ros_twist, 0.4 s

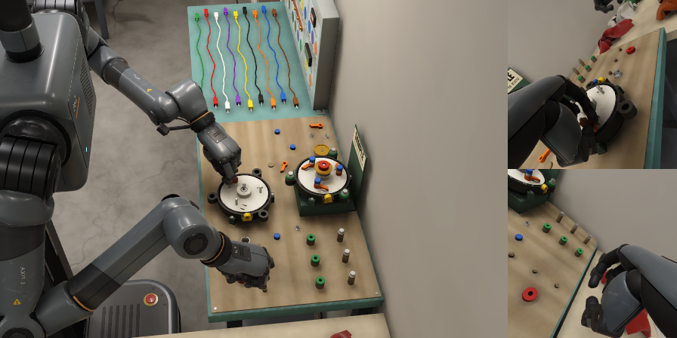R 430 -280 116, 0 0 -100, 100 1 0, 4, tips 18 32 108, 25 61 109, 6 44 75, -13 40 66. L 404 53 49, 13 -16 -98, -65 73 -21, 0, tips 12 -38 107, 25 -55 111, 6 -45 64, -14 -42 57. Base. Camera 368 -922 1148, 7 67 -74, 99 -10 1

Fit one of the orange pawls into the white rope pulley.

right_twist: {linear: {x: 0.000, y: 0.000, z: 0.000}, angular: {x: 0.00, y: 0.00, z: 0.00}}
right_gripper: {position: 0.004}
right_thumb: {thumb_x: 0.000, thumb_y: 0.000, thumb_z: 0.000}
right_index: {index_x: 0.000, index_y: 0.000, index_z: 0.000}
right_middle: {middle_x: 0.000, middle_y: 0.000, middle_z: 0.000}
right_ring: {ring_x: 0.000, ring_y: 0.000, ring_z: 0.000}
left_twist: {linear: {x: 0.005, y: -0.009, z: -0.002}, angular: {x: 0.00, y: 0.00, z: 0.00}}
left_gripper: {position: 0.000}
left_thumb: {thumb_x: 0.000, thumb_y: 0.000, thumb_z: 0.000}
left_index: {index_x: 0.000, index_y: 0.000, index_z: 0.000}
left_middle: {middle_x: 0.000, middle_y: 0.000, middle_z: 0.000}
left_ring: {ring_x: 0.000, ring_y: 0.000, ring_z: 0.000}
cmd_vel: {linear: {x: 0.000, y: 0.000}, angular: {z: 0.002}}
